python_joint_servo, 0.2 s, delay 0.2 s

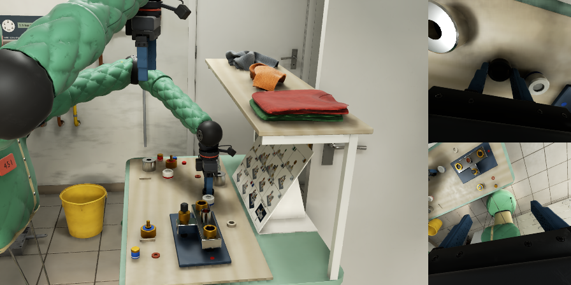R joints 127 40 -83 113 129 -105 80, 538 -95 1376, 0 0 -100, 0 -100 0, 110. L joints 103 62 -116 117 88 -75 64, 672 343 868, 0 0 -100, 18 -98 0, 41. Torso joints 616. Camera 712 -1147 1593, -2 94 -35, 100 3 3
right.servo_j([2.220, 0.696, -1.450, 1.969, 2.255, -1.838, 1.400])
right.gripper.move(0.110)
left.servo_j([1.800, 1.090, -2.017, 2.046, 1.545, -1.300, 1.113])
left.gripper.move(0.041)
torso.move(0.616)

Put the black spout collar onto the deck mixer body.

right.servo_j([2.220, 0.697, -1.449, 1.968, 2.255, -1.838, 1.398])
left.servo_j([1.862, 1.012, -1.995, 2.071, 1.613, -1.339, 1.199])
left.gripper.move(0.038)
